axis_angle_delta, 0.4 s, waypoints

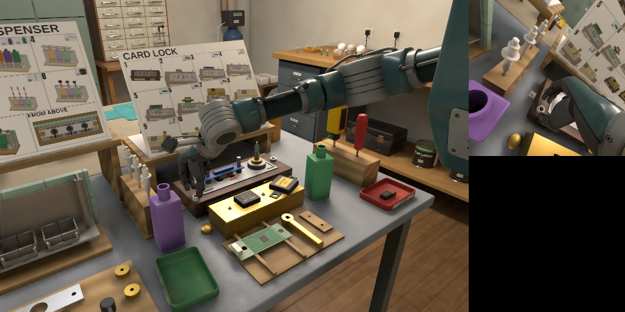R 552 225 875, 0 1 -100, 100 7 0, 28, tips 15 25 124, 24 68 125, 6 68 126, -10 40 66, -22 40 59. Camera -85 472 1288, 78 -44 -44, -50 -87 -1

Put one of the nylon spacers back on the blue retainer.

position: 0.2 -0.1 0.0; gripper: 2.8; thumb: 0.0 0.0 0.0; index: 0.0 0.0 0.0; middle: 0.0 0.0 0.0; ring: 0.0 0.0 0.0; little: 0.0 0.0 0.0
